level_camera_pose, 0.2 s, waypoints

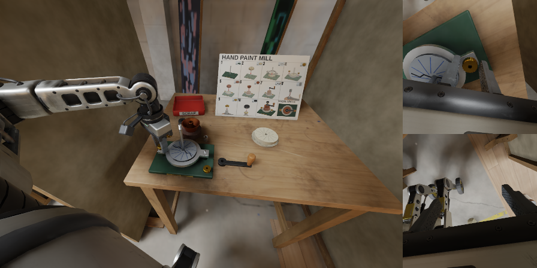R 441 259 -36, 0 100 0, 91 0 -42, 110. L -142 349 323, 0 100 0, -72 0 70, 35. Base. Head 25 42. Camera 414, 0 67 74, 100 0 0
R610565241500600500591500458110 L465587331500600500428500570035 B500500500 E500500

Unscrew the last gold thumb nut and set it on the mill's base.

L465587331500600500438500579011
